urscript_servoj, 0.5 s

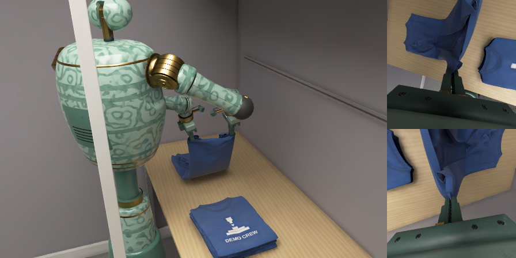R joints 41 48 -59 90 76 -80 -76, 481 -296 330, 25 7 -96, 67 70 23, 3. L joints 46 -14 -87 75 62 -110 77, 338 -148 333, 32 0 -95, -67 -70 -23, 4. Torso joints 667. Base. Camera -1024 -891 1072, 80 43 -41, 46 -89 -4
servoj([0.7184, 0.8294, -1.0276, 1.5674, 1.3322, -1.3939, -1.3204]) # right
rq_move(248) # right
servoj([0.8067, -0.2378, -1.5181, 1.3115, 1.0808, -1.9160, 1.3428]) # left
rq_move(246) # left
set_torso([0.667])
set_base([0.000, 0.000, 0.0000])

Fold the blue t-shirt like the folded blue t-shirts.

servoj([0.7192, 0.8282, -1.0279, 1.5672, 1.3313, -1.3945, -1.3188]) # right
rq_move(252) # right
servoj([0.8069, -0.2360, -1.5179, 1.3136, 1.0808, -1.9162, 1.3427]) # left
rq_move(255) # left
set_base([0.053, 0.047, 0.0000])
